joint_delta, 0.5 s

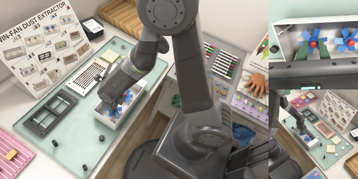R joints -15 41 113 0 26 13, 420 31 57, 0 0 -100, 3 -100 0, 26. Torso joints 470. Base. Camera 205 380 790, 21 -54 -82, -85 -51 12

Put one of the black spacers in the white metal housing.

R476397489499614525506 B500500500
